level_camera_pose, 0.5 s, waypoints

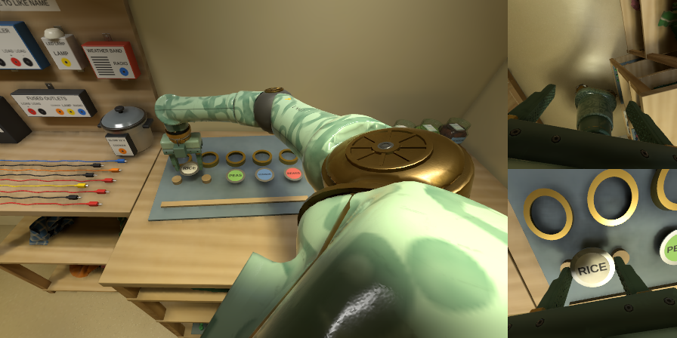R -214 512 530, 1 100 0, 100 -1 5, 66. L -527 395 57, 3 100 -2, 51 0 86, 110. Base. Head -59 45. Camera 580, 0 70 71, 100 0 0
R447628383501600500600499505066 L368599264503600498551500586110 B500500500 E500500

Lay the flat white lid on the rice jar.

R492618396501600500600499506063
